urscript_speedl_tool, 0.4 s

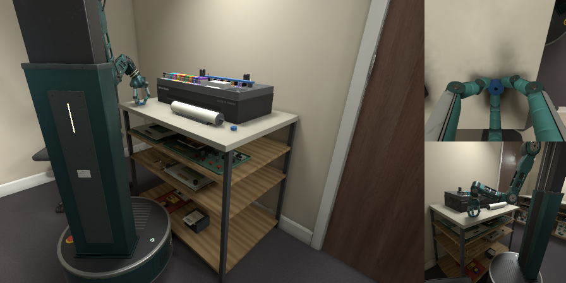R -425 310 1334, 0 100 0, -96 0 -27, 22, tips 0 -18 152, 18 10 152, -17 10 152. Base. Camera 1107, 1 38 92, 100 -2 0

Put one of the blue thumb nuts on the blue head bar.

speedl(in_tool([0.001, 0.000, -0.066, 0.00, 0.00, 0.00]), a=5)
rq_move(243)
set_thumb([0.000, 0.000, 0.000])
set_index([0.000, 0.000, 0.000])
set_middle([0.000, 0.000, 0.000])
set_base([0.000, 0.000, 0.000])
